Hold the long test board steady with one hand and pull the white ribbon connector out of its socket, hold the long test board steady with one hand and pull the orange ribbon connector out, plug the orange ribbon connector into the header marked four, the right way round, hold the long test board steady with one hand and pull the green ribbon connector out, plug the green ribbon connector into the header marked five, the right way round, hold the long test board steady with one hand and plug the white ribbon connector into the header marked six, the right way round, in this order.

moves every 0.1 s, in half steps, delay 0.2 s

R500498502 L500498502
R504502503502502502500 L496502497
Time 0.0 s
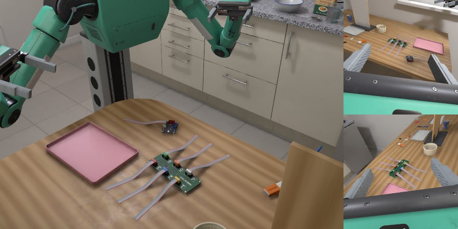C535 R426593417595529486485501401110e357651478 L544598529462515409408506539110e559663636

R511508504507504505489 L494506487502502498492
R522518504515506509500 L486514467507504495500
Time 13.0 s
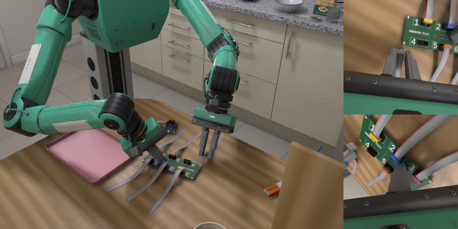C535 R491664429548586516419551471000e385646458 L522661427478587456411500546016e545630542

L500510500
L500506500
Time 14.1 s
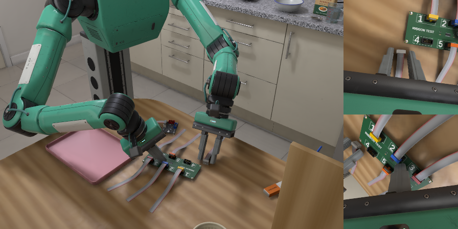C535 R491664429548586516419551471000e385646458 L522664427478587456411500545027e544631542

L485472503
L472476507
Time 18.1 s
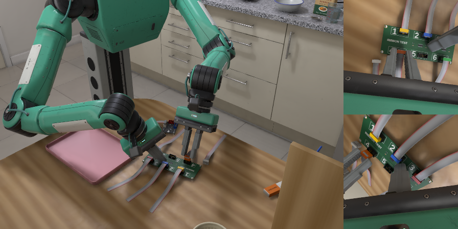C535 R491664429548586516419551470000e385646458 L509659426478587456411500545016e540630539

L500504500495502503500
L500504500
L500506500
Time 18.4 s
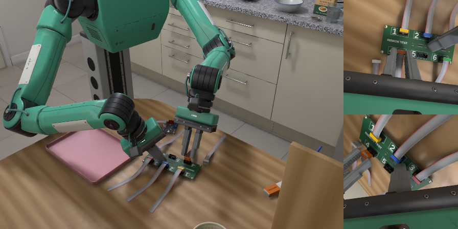C535 R491664429548586516419551470000e385646458 L509659426477587455411500546016e541631539

L500508500e490508500
L500512500
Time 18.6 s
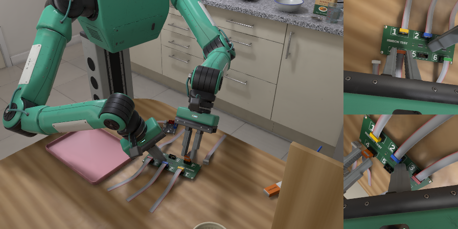C535 R491664429548586516419551470000e385646458 L509660426476586454411500546016e541631540

L500514500
L500516500
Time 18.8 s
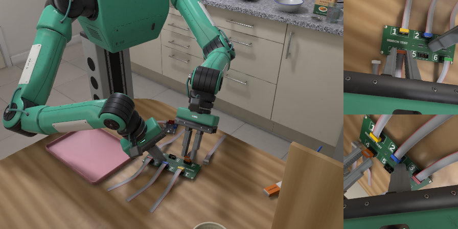C535 R491664429548586515419551470000e385646458 L509660426476586454411500546016e540632540

L500520500
L500522500
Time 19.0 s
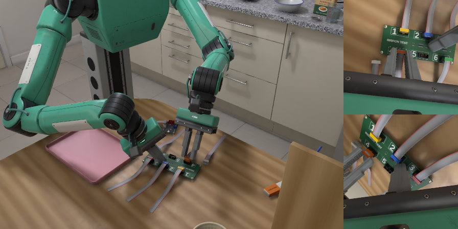C535 R491664429548586515419551470000e385646458 L509661426476585454411500546016e540633541

L500524500
L500524500
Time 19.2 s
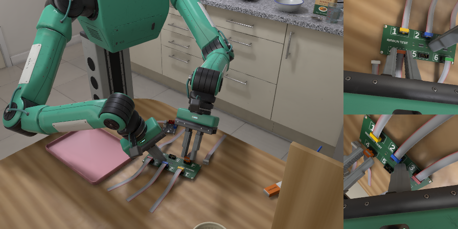C535 R491664429548586515419551470000e385646458 L509661426476585453411500546016e540633541

hold
hold
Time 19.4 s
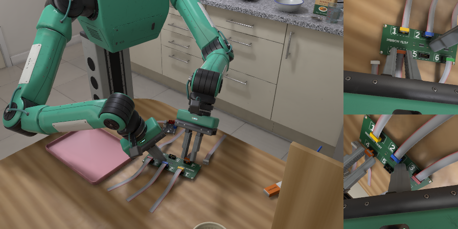C535 R491664429548586515419551470000e385646458 L509662426476585453411500546016e540633541

hold
L500510500
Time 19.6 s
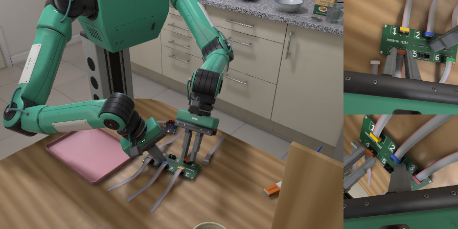C535 R491664429548586515419551470000e385646458 L509662426476585453411500546016e540633541

L500504502504500499511
L500502502
hold
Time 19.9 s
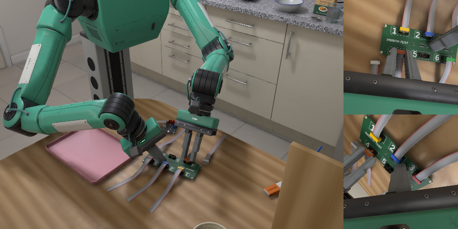C535 R491664429548586515419551470000e385646458 L509662426476585454411500546016e540633541

hold
L500496500
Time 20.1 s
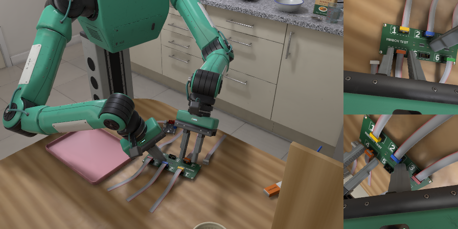C535 R491664429548586516419551471000e385646458 L509662426476586454411500546027e540633541

L498482498502500498500
L493468496
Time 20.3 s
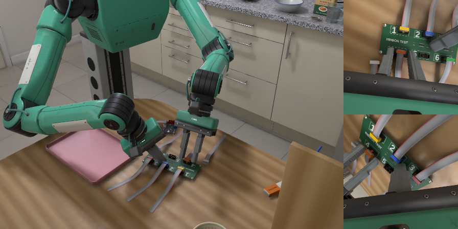C535 R491664429548586516419551471000e385646458 L509662426476586454411500546027e540633540

L480474498502500498500
L471490502
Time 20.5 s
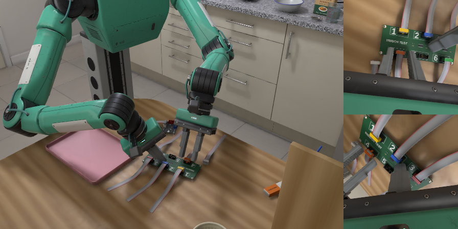C535 R491664429548586516419551471000e385646458 L508659426477586455411500546027e539631539

L477504502
L492512500
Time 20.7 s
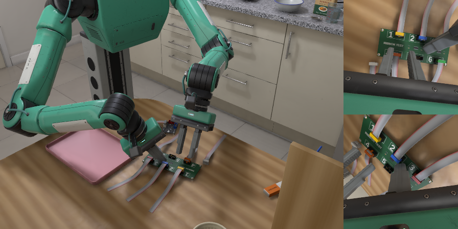C535 R491664429548586516419551470000e385646458 L506658426477587456411500546027e539630538

L500518500
L502518502
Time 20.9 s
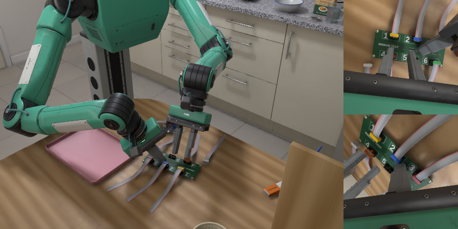C535 R491664429548586516419551470000e385646458 L504658426477587456411500546027e538630538

L502516502
hold
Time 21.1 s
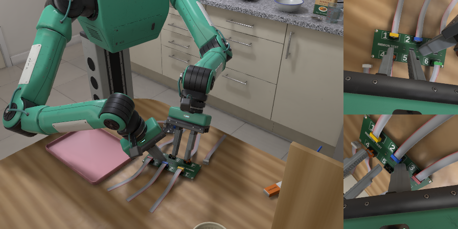C535 R491664429548586515419551470000e385646458 L504659426477587456411500546027e538631538

hold
L500502502
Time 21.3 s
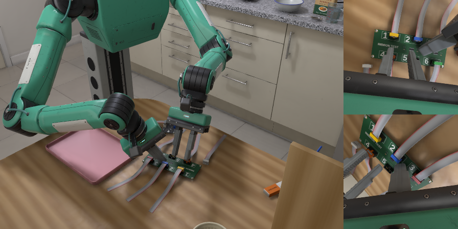C535 R491664429548586515419551470000e385646458 L504659426477586455411501546027e538631538

L500490502
L490484508
L478480516
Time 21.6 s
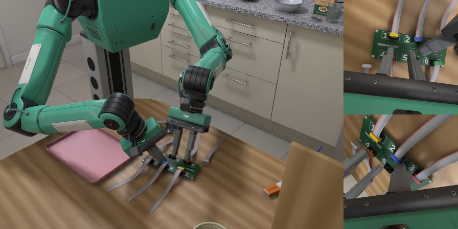C535 R491664429548586515419551470000e385646458 L504659426477587455411501546027e538631538

L466486528
L455492534e492522509
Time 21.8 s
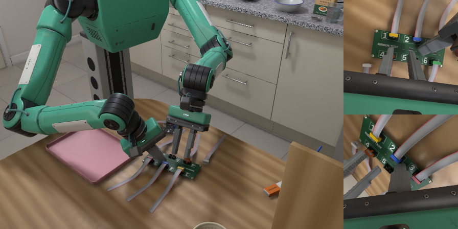C535 R491664429548586516419551471000e385646458 L503658426477587456411500546027e538630538

L450500537
L450504535
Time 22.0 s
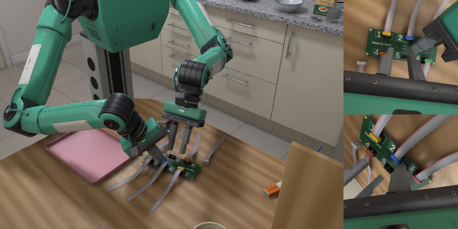C535 R491664429548586516419551470000e385646458 L498656430477587456411500546027e538633540

L460512529
L473516521
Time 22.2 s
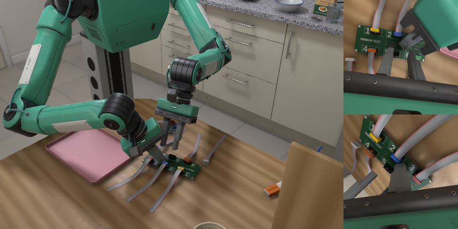C535 R491664429548586516419551470000e385646458 L494656433477587456411500546027e537635540

L485520511
L495522503
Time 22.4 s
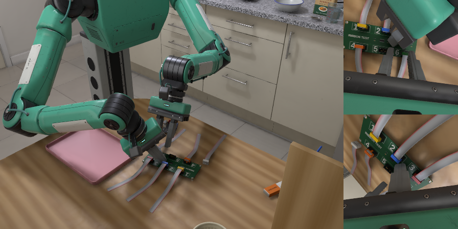C535 R491664429548586516419551470000e385646458 L490657436477587456411500546027e537637541

L500518500
L502510500
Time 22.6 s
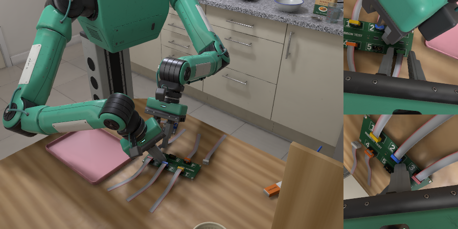C535 R491664429548586516419551470000e385646458 L488659437477587456411500546027e536638542

L502504500
hold
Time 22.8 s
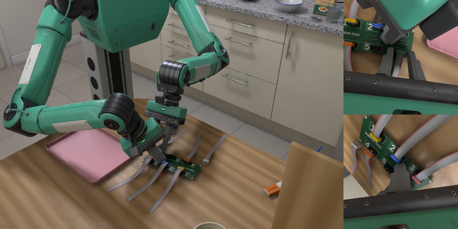C535 R491664429548586516419551470000e385646458 L488661437477587456411500546027e536639543

hold
hold
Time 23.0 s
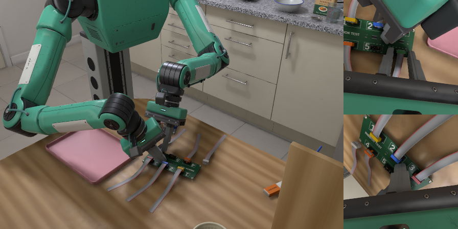C535 R491664429548586516419551470000e385646458 L488662437477587456411500546027e536639543

hold
L500500500500498500473
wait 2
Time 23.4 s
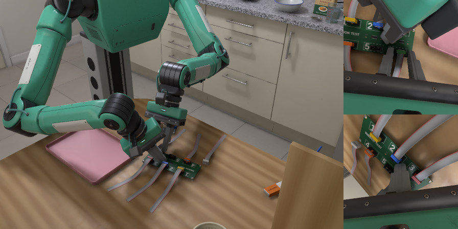C535 R491664429548586516419551470000e385646458 L488662437477587456411500546027e536639543

hold
hold
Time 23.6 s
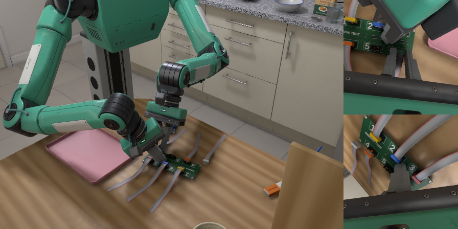C535 R491664429548586516419551470000e385646458 L488662437478587456411500545016e536639543

L500498500
L500494500
L500490500
L500486500
L500482500
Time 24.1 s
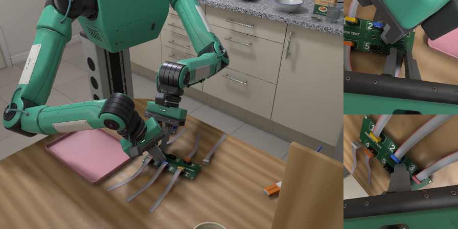C535 R491664429548586516419551470000e385646458 L488662437478587456411500545016e536639543

L502480500
L511488496500500502500
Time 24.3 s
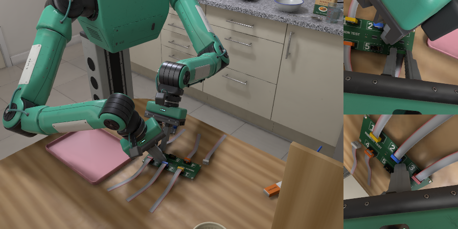C535 R491664429548586516419551471000e385646458 L488661437478587457411500545016e536639542

L524494491
L538498483
